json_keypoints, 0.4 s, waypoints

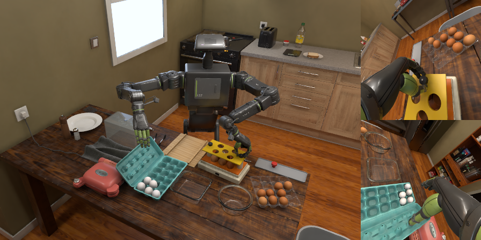R 523 -351 1055, 0 1 -100, 96 30 0, 96, tips 15 -12 123, 21 106 124, 4 106 125, -13 107 122, -28 104 102. L 484 172 924, -2 -1 -100, -6 -100 2, 23, tips 15 -25 124, 24 -64 126, 6 -62 125, -10 -40 66, -22 -39 59. Base. Camera 1746 -165 1910, -86 0 -52, -1 100 1
{"right": {"points": [522.9, -352.5, 1175.5, 467.7, -368.4, 1055.2, 578.4, -334.0, 1055.7], "thumb": [14.9, -12.0, 123.1], "index": [21.1, 105.7, 124.2], "middle": [4.0, 106.3, 125.3], "ring": [-12.5, 106.7, 121.6], "little": [-28.2, 104.4, 102.2]}, "left": {"points": [485.8, 173.8, 1044.2, 482.5, 150.8, 924.6, 485.0, 193.4, 923.9], "thumb": [14.6, -25.3, 124.3], "index": [24.1, -63.7, 125.7], "middle": [5.8, -62.5, 125.1], "ring": [-9.8, -40.2, 65.8], "little": [-21.5, -39.4, 59.4]}, "base": [0.0, 0.0, 0.000]}

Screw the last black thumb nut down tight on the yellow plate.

{"right": {"points": [523.0, -352.5, 1175.5, 467.8, -368.5, 1055.2, 578.5, -334.1, 1055.7]}, "left": {"points": [485.7, 173.7, 1043.4, 479.5, 160.8, 923.6, 486.1, 183.9, 923.2], "thumb": [16.8, -44.6, 119.2], "index": [22.0, -52.9, 122.6], "middle": [5.8, -54.0, 121.5], "ring": [-9.8, -40.2, 62.8], "little": [-21.0, -39.4, 56.9]}}
